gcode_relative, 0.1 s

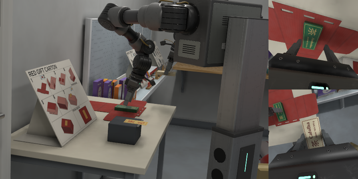R 455 -120 191, 24 19 -95, 63 -78 0, 54. L 441 151 55, 22 17 -96, -62 79 0, 77. Base. Camera -1063 1398 506, 75 -64 -20, -64 -77 7

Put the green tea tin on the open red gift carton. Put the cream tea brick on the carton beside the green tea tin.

T1 G91 G1 X5.4 Y22.8 Z-12.4 A0.0 B0.0 C0.0 S44.1
T2 G91 G1 X-13.3 Y18.3 Z0.1 A-2.4 B2.6 C-0.1 S82.8
